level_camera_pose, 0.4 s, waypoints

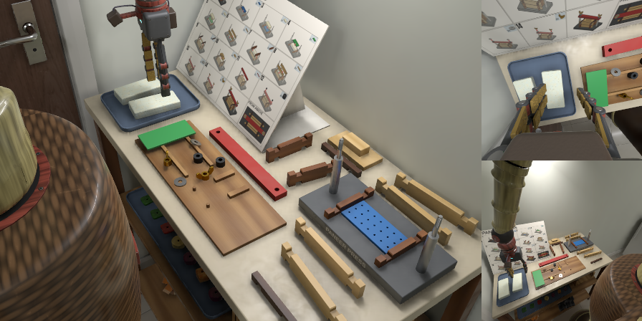R -184 638 1016, 0 100 -1, 38 -1 -92, 66. Camera 732, 0 66 75, 100 0 0
R454659504500600499538499408066

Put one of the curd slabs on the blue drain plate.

R451664509499600500544500410066
